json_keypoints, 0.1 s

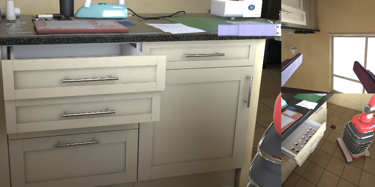R 404 -220 1053, 25 -97 -7, 96 24 15, 128. Camera 1361 53 1196, -85 -43 -30, -46 89 3
{"arm": {"points": [373.9, -104.5, 1061.0, 333.1, -238.1, 1041.8, 475.2, -202.6, 1063.5]}}

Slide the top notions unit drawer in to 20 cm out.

{"arm": {"points": [373.9, -104.5, 1061.0, 352.3, -233.3, 1044.7, 456.0, -207.4, 1060.5]}}
